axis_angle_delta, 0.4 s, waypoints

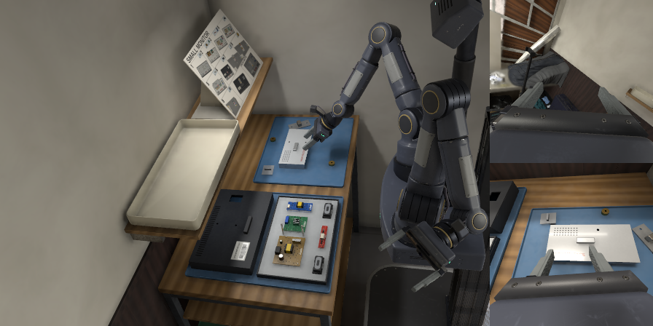R 495 -332 97, 71 7 -70, 9 -100 0, 68. L 115 467 372, 73 68 -7, 66 -67 35, 110. Base. Camera 139 1203 1370, 30 -70 -65, -95 -25 -17

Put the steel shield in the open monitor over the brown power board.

right position: 1.9 -3.5 0.2; rotation: -0.08 0.04 -1.00 6.0
left position: 0.0 0.0 0.0
base: 0.0 0.0 0.0
